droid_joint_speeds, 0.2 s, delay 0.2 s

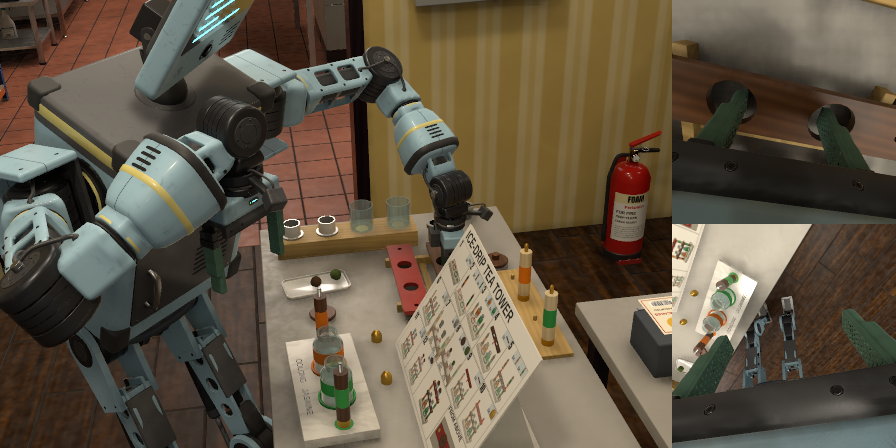R joints 117 37 -64 112 -72 115 -100, 400 -166 434, 0 0 -100, 0 -100 0, 110. L joints 96 86 -116 104 -103 52 -115, 319 522 29, -1 1 -100, 67 -74 -1, 70. Torso joints 458. Base. Camera 1149 -885 1055, -55 68 -48, 79 61 -6

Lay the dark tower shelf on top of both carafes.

[0.00, 0.00, 0.00, 0.00, 0.00, 0.00, 0.00, 0.00, -0.01, 0.00, 0.00, 0.00, 0.00, -0.01, 0.00, 0.61, 0.000, 0.000, 0.000, 0.00]
